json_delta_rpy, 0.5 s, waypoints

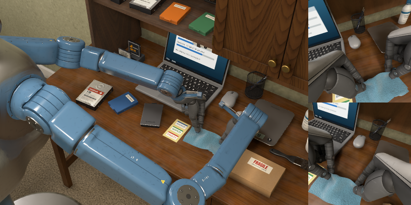R 620 -579 787, -28 35 -89, 96 9 -27, 0, tips 22 55 177, 25 74 179, 9 65 88, -14 62 78, -32 60 71. L 613 -464 794, -22 -34 -91, -96 -8 26, 0, tips 22 -55 177, 23 -75 179, 9 -64 89, -15 -61 79, -31 -60 72. Camera -465 -1047 2204, 56 42 -72, 58 -82 -3

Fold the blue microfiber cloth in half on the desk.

{"right": {"position": {"x": -13.4, "y": -1.8, "z": 22.6}, "thumb": {"thumb_x": 1.4, "thumb_y": 17.7, "thumb_z": -5.9}, "index": {"index_x": 1.9, "index_y": -18.9, "index_z": -6.4}, "middle": {"middle_x": 0.0, "middle_y": 0.0, "middle_z": 1.0}, "ring": {"ring_x": 0.0, "ring_y": 0.0, "ring_z": 1.0}, "little": {"little_x": 0.5, "little_y": 0.1, "little_z": -0.2}}, "left": {"position": {"x": -14.1, "y": -1.6, "z": 23.9}, "rotation": {"roll": -0.3, "pitch": 0.4, "yaw": 0.0}, "thumb": {"thumb_x": 3.9, "thumb_y": -35.7, "thumb_z": -15.4}, "index": {"index_x": 7.3, "index_y": 36.1, "index_z": -17.1}, "middle": {"middle_x": 0.0, "middle_y": 0.0, "middle_z": -0.1}, "ring": {"ring_x": -0.4, "ring_y": -0.5, "ring_z": -0.4}, "little": {"little_x": 1.0, "little_y": 0.7, "little_z": 0.3}}}
